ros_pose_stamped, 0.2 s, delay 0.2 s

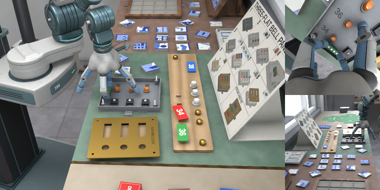R 365 7 25, 0 0 -100, 30 -95 0, 42, tips 0 -30 156, 100 0 155, 0 31 157, -98 0 156. Base. Camera 851 -860 725, -31 74 -59, 93 36 -3
pose: {position: {x: 0.3654, y: 0.0074, z: 0.0254}, orientation: {x: -0.988, y: -0.153, z: -0.002, w: 0.002}}
gripper: {position: 0.0421}
thumb: {thumb_x: 0.0000, thumb_y: -0.0298, thumb_z: 0.1562}
index: {index_x: 0.1003, index_y: 0.0000, index_z: 0.1548}
middle: {middle_x: 0.0000, middle_y: 0.0313, middle_z: 0.1571}
ring: {ring_x: -0.0980, ring_y: 0.0000, ring_z: 0.1560}
base: {forward: 0.0000, left: 0.0000, turn_left: 0.000}

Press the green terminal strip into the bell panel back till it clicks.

pose: {position: {x: 0.3643, y: 0.0053, z: 0.0254}, orientation: {x: -0.988, y: -0.153, z: -0.002, w: 0.001}}
gripper: {position: 0.0275}
thumb: {thumb_x: 0.0000, thumb_y: -0.0188, thumb_z: 0.1522}
index: {index_x: 0.0983, index_y: 0.0000, index_z: 0.1548}
middle: {middle_x: 0.0000, middle_y: 0.0083, middle_z: 0.1471}
ring: {ring_x: -0.0977, ring_y: 0.0000, ring_z: 0.1561}
